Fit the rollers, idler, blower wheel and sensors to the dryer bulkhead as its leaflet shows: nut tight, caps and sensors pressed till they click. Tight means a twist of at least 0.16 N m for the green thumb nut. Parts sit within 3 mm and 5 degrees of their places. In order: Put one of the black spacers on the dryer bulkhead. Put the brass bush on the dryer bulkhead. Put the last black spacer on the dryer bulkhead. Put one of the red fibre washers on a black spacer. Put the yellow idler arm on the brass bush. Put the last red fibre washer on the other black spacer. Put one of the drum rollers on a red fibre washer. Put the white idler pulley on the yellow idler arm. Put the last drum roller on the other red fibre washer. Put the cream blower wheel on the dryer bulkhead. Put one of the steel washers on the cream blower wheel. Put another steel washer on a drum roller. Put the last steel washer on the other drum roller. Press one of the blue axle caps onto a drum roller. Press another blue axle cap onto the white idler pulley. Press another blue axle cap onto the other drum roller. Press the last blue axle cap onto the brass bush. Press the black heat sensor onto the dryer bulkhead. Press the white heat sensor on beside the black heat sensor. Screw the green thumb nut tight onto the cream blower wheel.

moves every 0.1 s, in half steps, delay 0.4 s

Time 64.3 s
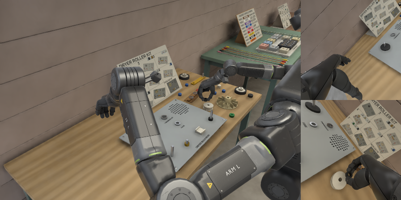C531 R574679545500600500404500528015t515531624i524560625m507562625r490540558l479540553e674633526 L471617409500600500558500419096t515512623i521394624m504394625r487393622l472396602e510608327

R447484394500498500500m499491496r500502499
R447484394
R446484397500496500500
R445482395e406526476
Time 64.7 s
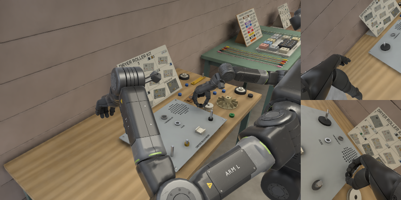C531 R563676525500600500404500527015t515531624i524559625m507562625r490541557l478542551e664640525 L471617409500600500558500419096t515512623i521394624m504394625r487393622l472396602e510608327

R446484397e405522472
R446484397500498500500
R448484398
R448482395500496500500
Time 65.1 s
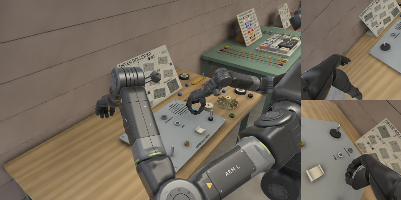C531 R554674506500600500403500526015t515531624i524559625m506562625r490543556l478542551e648648521 L471617409500600500558500419096t515512623i521394624m504394625r487393622l472396602e510608327

R448482395
R449484397
R448484395500498503500
R446486397
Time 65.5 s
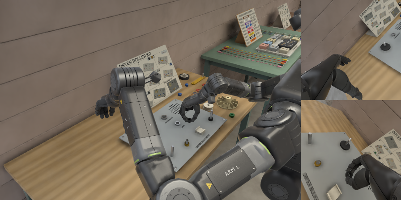C531 R542670484501600500403500524015t515531624i524559625m506562625r490543556l478542551e629652514 L471617409500600500558500419096t515512623i521394624m504394625r487393622l472396602e510608327

R449488399e420488435
R456492410500498500500e428478447
R464498424e440468466
R475504450e459470483
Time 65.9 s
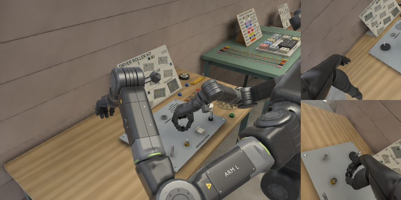C531 R531668463500600500403500522015t515531624i524559625m506562625r490543556l478542551e611653503 L471617409500600500558500419096t515512623i521394624m504394625r487393622l472396602e509608327

R484508468499498501500e476478492
R495508486
hold
hold
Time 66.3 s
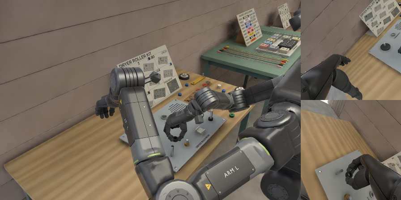C531 R522666445500600501402500521015t515531624i524559625m506562625r490543556l478542551e597649492 L471617409500600500558500419096t515512623i521394624m504394625r487393622l472396602e509608327

hold
hold
hold
hold
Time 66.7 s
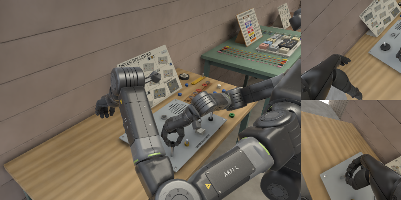C531 R520668441500600500402500520015t515531624i524559625m506562625r490543556l478542551e594647491 L471617409500600500558500419096t515512623i521394624m504394625r487393622l472396602e509608327

R503498503
hold
hold
hold
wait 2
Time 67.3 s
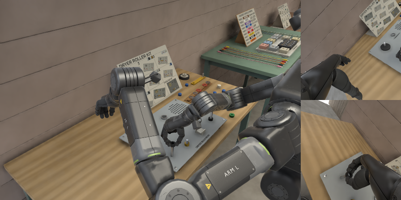C531 R520668441500600500402500520015t515531624i524559625m506562625r490543556l478542551e594647492 L471617409500600500558500419096t515512623i521394624m504394625r487393622l472396602e509608327

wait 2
R503502500e497492506
R503506500e495488510
R504508502e495486513
R504508502e497490508
R501506501
R503506500
hold
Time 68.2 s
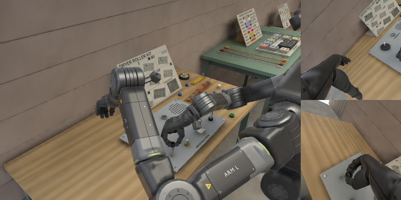C531 R520669441500600500402500520015t515531624i524559625m506562625r490543556l478542551e594646493 L471617409500600500558500419096t515512623i521394624m504394625r487393622l472396602e509608327

R503500500
hold
hold
R503502500
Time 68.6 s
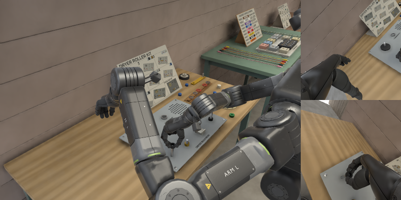C531 R520670441500600500402500520015t515531624i524559625m506562625r490543556l478542551e594645494 L471617409500600500558500419096t515512623i521394624m504394625r487393622l472396602e509608327

R501508501
R501516501
R503522503
R503526500
R503530500
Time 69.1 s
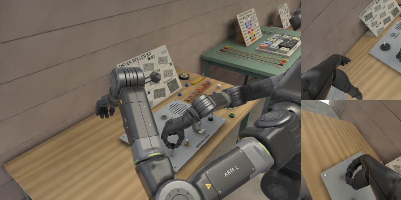C531 R520671441500600500402500520015t515531624i524559625m506562625r490543556l478542551e594645494 L471617409500600500558500419096t515512623i521394624m504394625r487393622l472396602e509608327

R503530500
R503530500t500516495
R501524501
R503520500
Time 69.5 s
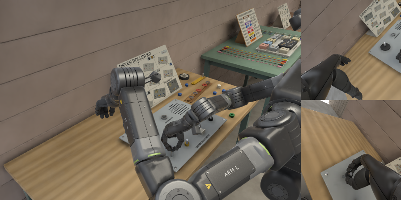C531 R520674441500600500402500520015t515531624i524559625m506562625r490543556l478542551e596647494 L471617409500600500558500419096t515512623i521394624m504394625r487393622l472396602e509608327

R503512500
R503508500t501512497i499494498m500494498
R501504501t500504499i500498499m500498499
Rt500499500i500501500m500501500
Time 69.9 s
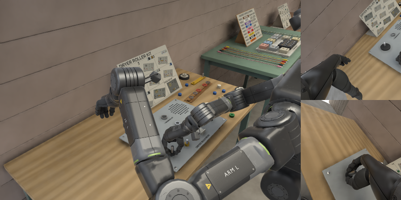C531 R520680441500600500402500520015t514531624i524559625m506562625r490543556l478542551e597649493 L471617409500600500558500419096t515512623i521394624m504394625r487393622l472396602e509608327

Rt500499500i500502500m500501500
Rt500498500i500502500m500502500
Rt500498500i500502500m500502500
Rt500495500i500507500m500506500r500499501l500499501
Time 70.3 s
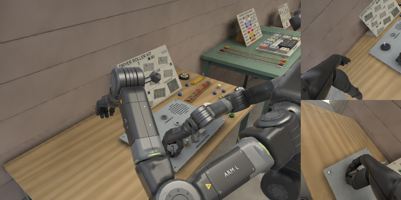C531 R520683441500600500402500520015t514530624i524559625m506562625r490543556l478542551e598650493 L471617409500600500558500419096t515512623i521394624m504394625r487393622l472396602e509608327

Rt501494500i500509500m500506500r500499502
Rt501496500r500498506l500499504
R503498500r500499504l500499503
R504490502t501497500i500504500m500503500r500498504l501499506
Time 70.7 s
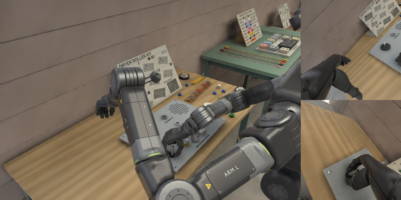C531 R520683441500600500402500520020t514528624i524562625m506565625r490543556l478542551e598650493 L471617409500600500558500419096t515512623i521394624m504394625r487393622l472396602e509608327

R504476504t501494500i500506500m500506500r500498503
R508456520500502500500r500499503l501499504e492480518
R519440543500504500500r500500502l500500502
R529440572500506500500r500500502
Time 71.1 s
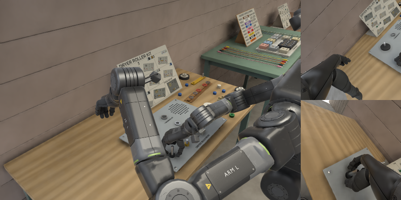C531 R520683441500600500402500520032t514523624i524571625m506571625r490541560l478540554e598650493 L471617409500600500558500419096t515512623i521394624m504394625r487393622l472396602e509608327

R537456594500508500500r500500502l500500501
R541474607500510500500r500501501
R543488610500510500500r500501501
R543496610500510500500e572488564
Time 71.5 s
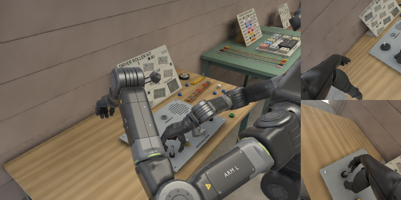C531 R521677445500600500402500522044t515518624i524576625m506576625r490539564l479539559e598647497 L471617409500600500558500419096t515512623i521394624m504394625r487393622l472396602e509608327

R545502612500510500500
R543502613500510500500
R545504615499508499500
R545504612499508499500
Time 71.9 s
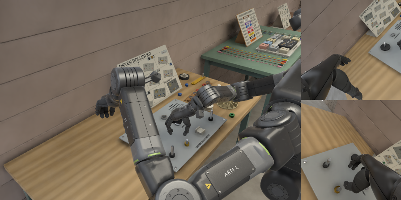C531 R528670464499600500404499527044t515517624i524577625m506577625r490540566l479539560e608646509 L471617409500600500558500419096t515512623i521394624m504394625r487393622l472396602e509608327

R545504615501510499500
R543504613501510499500e577474535
R543504613500510500500e575470531
R545504612500510500500
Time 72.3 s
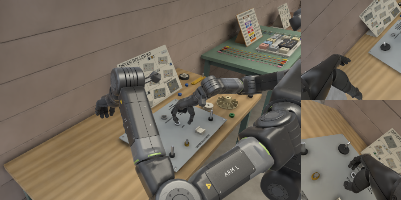C531 R535671483499600500406499533044t515517624i524577625m506577625r490540566l479539560e624643520 L471617409500600500558500419096t515512623i521394624m504394625r487393622l472396602e509608327

R545504612500510500500
R545506615500510500500
R543504613501510501500
R543504613501510501500
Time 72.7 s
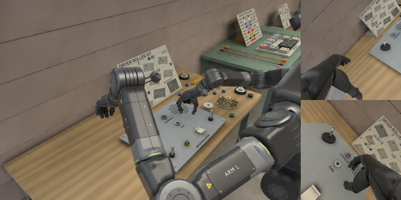C531 R543672505501600500408500538044t515517624i524577625m506577625r490540566l479539560e639639527 L471617409500600500558500419096t515512623i521394624m504394625r487393622l472396602e509608327

R545504615500510500500
R545504612500508500500
R543504613500510500500
R543504610501510501500e525476506
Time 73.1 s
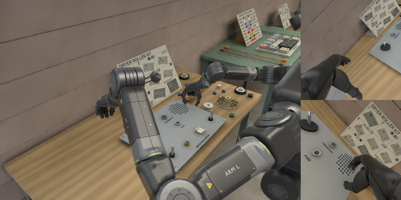C531 R552674529500600500411500545044t515517624i524577625m506577625r490540566l479539560e652634530 L471617409500600500558500419096t515512623i521394624m504394625r487393622l472396602e510608327

R543504613501510501500
R545504615500510500500
R542506612500510500500
R541510602500508500500
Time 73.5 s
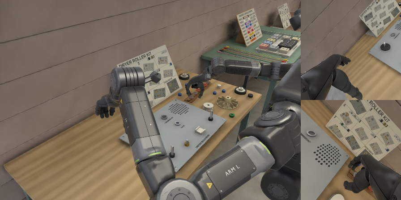C531 R559675549500600500413500550044t515517624i524577625m506577625r490540566l479539560e660630531 L471617409500600500558500419096t515512623i521394624m504394625r487393622l472396602e510608327

R536514590501506501500
R526514569
R518516546
R512512524
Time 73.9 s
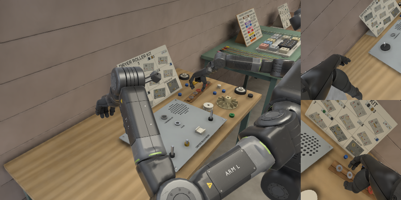C531 R567676571500600499417500555044t515517624i524577625m506577625r490540566l479539560e662627532 L471617409500600500558500419096t515512623i521394624m504394625r487393622l472396602e510608327

R507506510
hold
hold
R500498497
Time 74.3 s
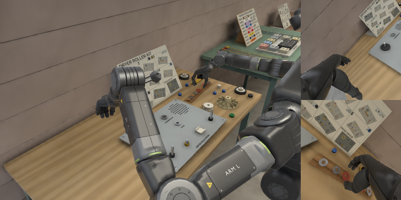C531 R573679588500600499419500558044t515517624i524577625m506577625r490540566l479539560e659627532 L471617410500600500558500419096t515512623i521394624m504394625r487393622l472396602e510608327

R500500497
R500508497
R500516497
R499526499
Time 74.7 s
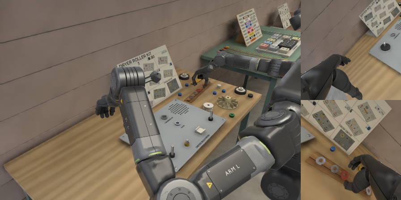C531 R574680589500600500419500558044t515517624i524577625m506577625r490540566l479539560e659627532 L471617409500600500558500419096t515512623i521394624m504394625r487393622l472396602e510608327

R499530499501500499500t500503500i500497500m500497500
R500530497t500505500i500495500m500495500
R501522499i500495500m500495500
R501512499t500504500i500495500m500495500
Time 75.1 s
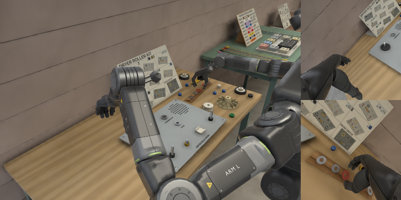C531 R574682589500600500419500558044t515517624i524577625m506577625r490540566l479539560e659628532 L471617409500600500558500419096t515512623i521394624m504394625r487393622l472396602e510608327

Rt500504500i500495500m500495500
Ri500495500m500495500
Rt500504500i500495500m500495500
Rt500499500i500495500m500495500
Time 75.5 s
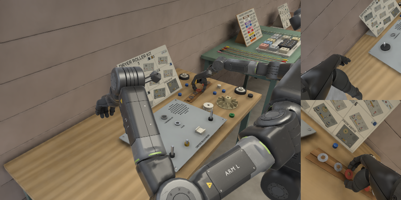C531 R574688589500600500419500558035t515521624i524572625m506572625r490540566l479539560e657630531 L471617410500600500558500419096t515512623i521394624m504394625r487393622l472396602e510608327

Rt500503499i499498499m500499499
Rt500510498i499497499m500497498r500500498l500500498
Rt501518496i499495498m500495497r500500497l501500497
Rt501518495i499493498m500493497
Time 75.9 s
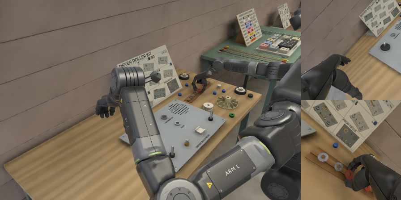C531 R574688589500600500419500558028t515523625i524566626m506567626r490540566l479539560e657630531 L471617409500600500558500419096t515512623i521394624m504394625r487393622l472396602e510608327

Ri499492498m500491497r500500497l501501497
Rt501516496r500500497
R500496497l500500498
Ri499492498r500500497l500500498
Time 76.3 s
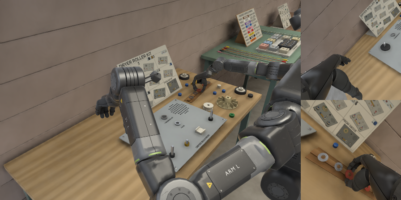C531 R574688589500600500419500558025t515526624i524566625m506566625r490540564l479539558e657630531 L471617410500600500558500419096t515512623i521394624m504394625r487393622l472396602e510608327

hold
Rr500501497l500501498
hold
hold
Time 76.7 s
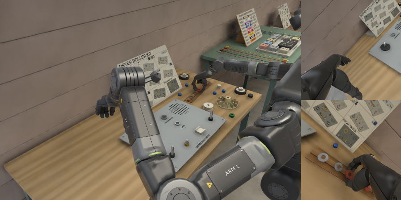C531 R573688589500600500419500558025t515526624i524565625m506566625r490540561l479540555e657630531 L471617410500600500558500419096t515512623i521394624m504394625r487393622l472396602e510608327

R501488499r499501499l500501498
R502476496
R501468483
R501466463r500501499
R502466432500488500500
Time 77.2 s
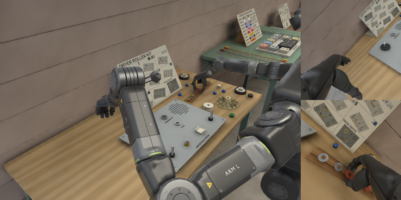C531 R573688589500600500419500558025t515526624i524565625m506566625r490541558l479541553e657630531 L471617409500600500558500419096t515512623i521394624m504394625r487393622l472396602e510608327

R503466407500476500500
R503468390499466501500e551476499
R503472384497462500500
R502474380497460500500
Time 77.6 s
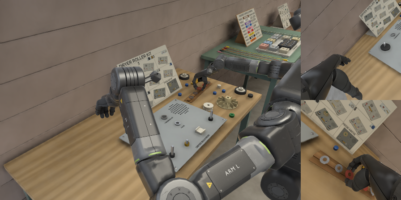C531 R573683586500600501419500558025t515526624i524565625m506566625r490542557l478542551e660629532 L471617410500600500558500419096t515512623i521394624m504394625r487393622l472396602e510608327

R502476380497460500500
R502476380497460500500
R502474380497460500500
R502476380497460500500
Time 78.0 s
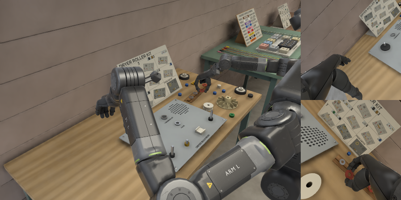C531 R574677566500600501409499542025t515526624i524565625m506566625r490542556l478542551e670625531 L471617409500600500558500419096t515512623i521394624m504394625r487393622l472396602e510608327

R502476383500462500500
R501478381500462500500
R501480384497462500500
R500486395497470500500t502517496r500501499
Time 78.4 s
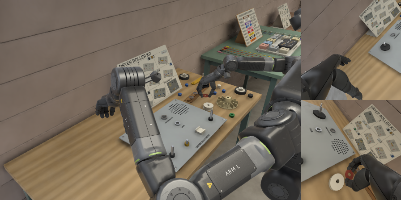C531 R574673546500600500402500520025t515526624i524565625m506566625r490542556l478542551e675622530 L471617409500600500558500419096t515512623i521394624m504394625r487393622l472396602e510608327

R500492412497478500500
R500502436
R503508459
R502506479500498500500
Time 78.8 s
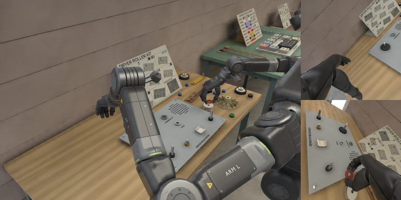C531 R574669521500600500400500491025t515526624i524565625m506566625r490542556l478542551e676622530 L471617409500600500558500419096t515512623i521394624m504394625r487393622l472396602e510608327

hold
hold
hold
hold
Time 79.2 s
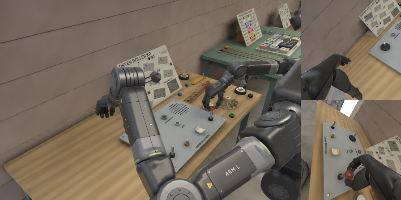C531 R575669507500600499402500482024t516526624i524565625m506566625r490543556l478542551e674624530 L471617409500600500558500419096t515512623i521394624m504394625r487393622l472396602e510608327

R501500501
R500502503
hold
hold
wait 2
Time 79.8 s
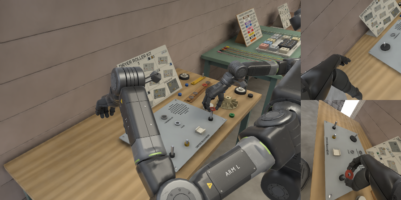C531 R575669506500600500402500481024t516526624i524565625m506566625r490543556l478542551e674625530 L471617409500600500558500419096t515512623i521394624m504394625r487393622l472396602e510608327

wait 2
R501500501
R501504501
R501508501
R501508501
R501508501
R501508501
